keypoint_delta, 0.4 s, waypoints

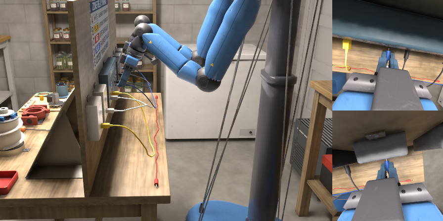R -192 399 1694, -36 93 -1, -3 0 100, 11. L -178 397 1390, -40 92 -1, -4 0 100, 12. Base. Camera 601, 0 35 94, 100 -1 0

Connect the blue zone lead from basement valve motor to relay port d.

R489500500498500511498500489 L490500500500500489500500511 B501500500
